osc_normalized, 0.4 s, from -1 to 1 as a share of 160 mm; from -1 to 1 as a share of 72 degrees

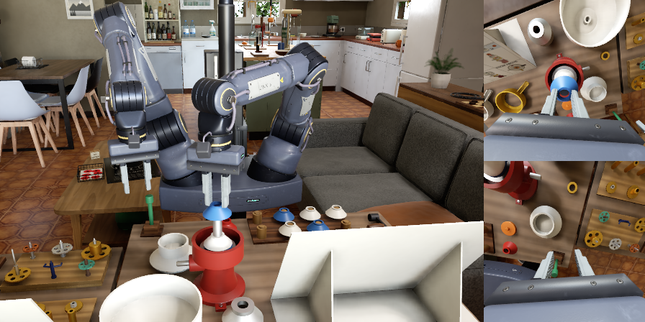R 362 -261 203, 0 0 -100, 27 -96 0, 40. L 518 -75 231, 0 0 -100, -39 -92 0, 26. Base. Camera 1280 -121 614, -93 12 -36, 13 99 0

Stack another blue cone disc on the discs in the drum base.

[0.000, 0.000, 0.000, 0.000, 0.000, 0.000, 0.26, 0.002, -0.002, -0.248, 0.000, 0.000, 0.000, 0.57, 0.000, 0.000, 0.000]
